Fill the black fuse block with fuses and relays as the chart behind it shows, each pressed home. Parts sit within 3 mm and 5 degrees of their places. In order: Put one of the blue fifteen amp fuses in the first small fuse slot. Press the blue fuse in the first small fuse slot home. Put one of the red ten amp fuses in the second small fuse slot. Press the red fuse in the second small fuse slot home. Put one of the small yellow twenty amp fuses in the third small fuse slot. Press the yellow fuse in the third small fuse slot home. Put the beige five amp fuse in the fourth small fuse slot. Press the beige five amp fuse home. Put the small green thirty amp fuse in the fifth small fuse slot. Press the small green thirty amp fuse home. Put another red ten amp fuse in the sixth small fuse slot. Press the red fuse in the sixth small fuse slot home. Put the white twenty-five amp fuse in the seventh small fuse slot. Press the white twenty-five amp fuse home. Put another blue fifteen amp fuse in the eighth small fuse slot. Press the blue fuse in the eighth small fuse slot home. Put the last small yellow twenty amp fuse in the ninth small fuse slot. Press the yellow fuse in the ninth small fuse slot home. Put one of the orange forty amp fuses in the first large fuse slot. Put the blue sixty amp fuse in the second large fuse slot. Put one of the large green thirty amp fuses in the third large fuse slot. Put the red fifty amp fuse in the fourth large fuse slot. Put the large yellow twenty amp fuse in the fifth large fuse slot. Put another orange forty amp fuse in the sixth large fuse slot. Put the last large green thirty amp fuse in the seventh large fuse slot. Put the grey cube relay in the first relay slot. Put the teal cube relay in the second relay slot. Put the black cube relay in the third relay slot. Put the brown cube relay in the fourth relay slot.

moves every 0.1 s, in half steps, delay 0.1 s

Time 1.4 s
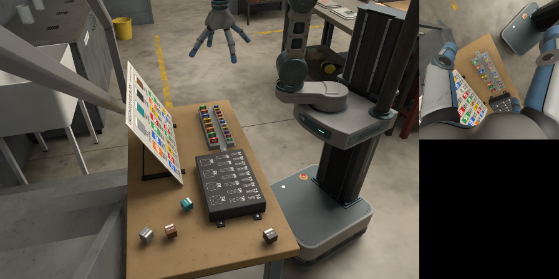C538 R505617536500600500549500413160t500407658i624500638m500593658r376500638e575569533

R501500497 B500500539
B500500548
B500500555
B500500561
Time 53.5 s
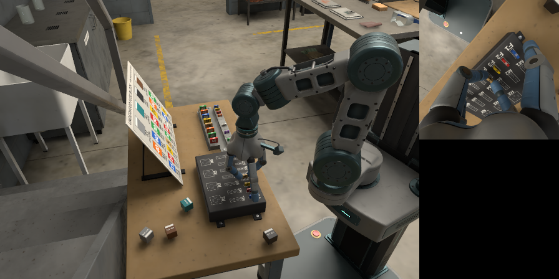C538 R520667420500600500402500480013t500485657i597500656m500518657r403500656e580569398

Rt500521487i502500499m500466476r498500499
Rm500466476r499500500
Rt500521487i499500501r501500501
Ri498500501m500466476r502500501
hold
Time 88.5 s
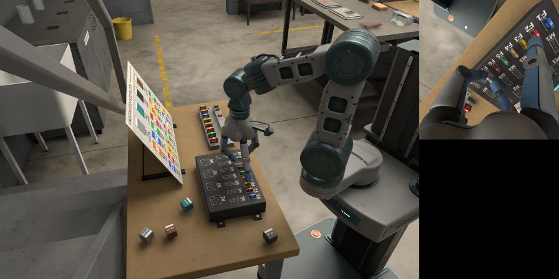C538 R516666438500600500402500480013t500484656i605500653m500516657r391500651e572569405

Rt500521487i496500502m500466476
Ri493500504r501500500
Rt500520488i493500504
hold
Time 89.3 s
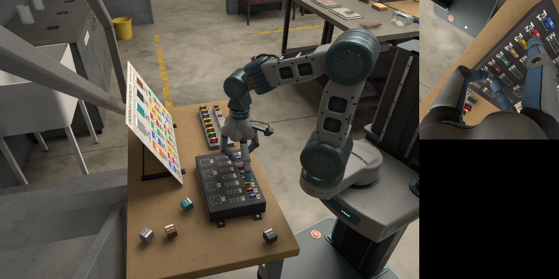C538 R516666438500600500402500480012t500484656i607500651m500516657r386500646e572569405

Ri508500493r491500492
Ri510500492
Ri509500492
hold
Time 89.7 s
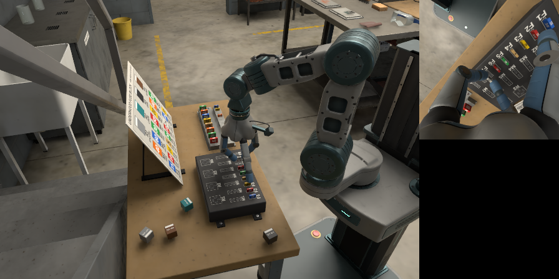C538 R516666438500600500402500480012t500484656i619500642m500515657r376500637e572569405

hold
hold
R500510500
R498516501
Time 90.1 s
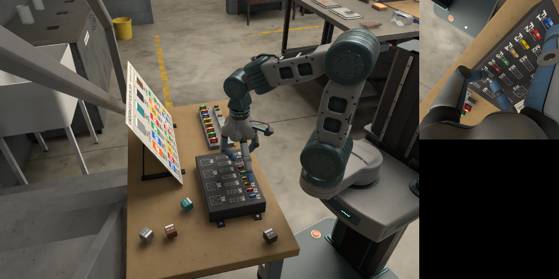C538 R516666438500600500402500480012t500484656i625500636m500515657r374500636e572569405

R497516499
R499510498
R502508499
R502510499
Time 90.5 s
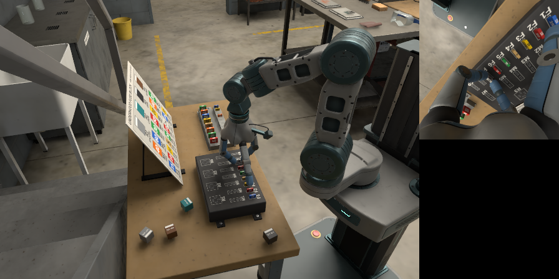C538 R516668438500600500402500480012t500484656i625500637m500515657r374500636e570569406

R500512500
R500514500
R502516499
R501516497
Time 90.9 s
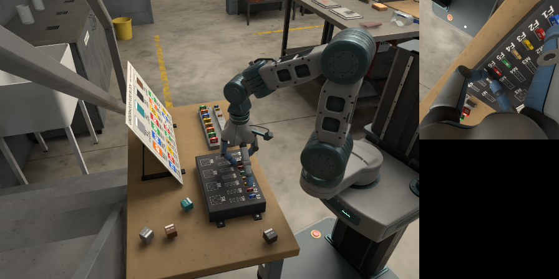C538 R516670438500600500402500480012t500484656i625500637m500515656r374500636e570569406

hold
R501514497t500515493m500472482
hold
hold
R501508497t500508496m500485492
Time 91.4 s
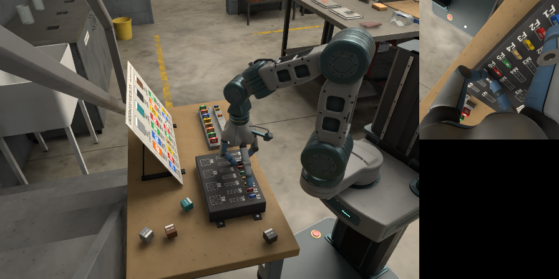C538 R516670438500600500402500480012t500484656i625500637m500515656r374500636e570569406

R501504497t500501500i499500500m500499500
R501502497t500498500i499500500m500502500
R502502499t500497500i501500499m500503500
R500502500
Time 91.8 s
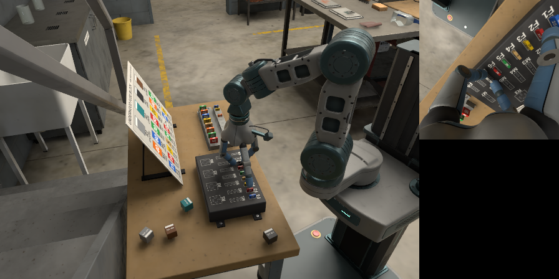C538 R516670438500600500402500480016t500482657i621500640m500517657r374500636e570569406

R500498500i504500497
R500488500m500502500
R500480500m500501500
R500484500m500502500r501500501
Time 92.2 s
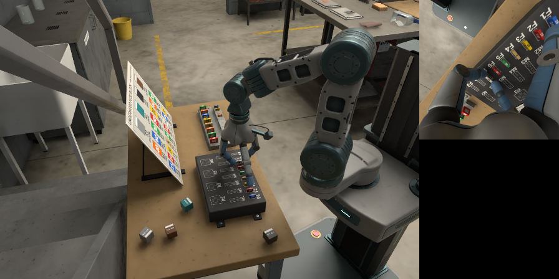C538 R516669438500600500402500480019t500480657i625500637m500519657r374500636e571569406

Rt500499500i499500501
Rm500502501r501500502
Rt500498501
Rt500503501i499500501m500497501r501500501
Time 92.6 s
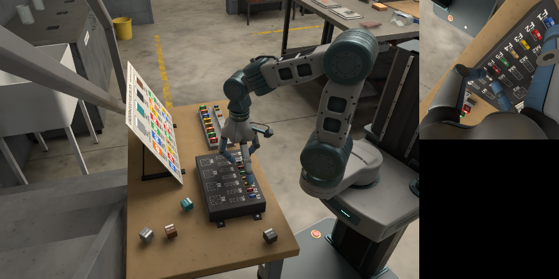C538 R516667438500600500402500480022t500479657i625500637m500521657r375500637e571569405

R500494500m500496500r501500501
R500490500t500505500m500495500
R501492502t500506500m500495500
Rt500503499m500496499
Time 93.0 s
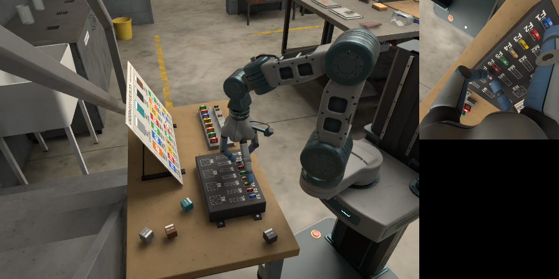C538 R516665438500600500402500480015t500483658i624500638m500517657r376500638e572569405

R498500501t500510495i498500502m500485492r504500503
R500504500t500504498i500500501m500495497r501500501
R500510500t500508496i498500502m500488494r504500504
R500514500t500510494i493500506m500485491r507500505
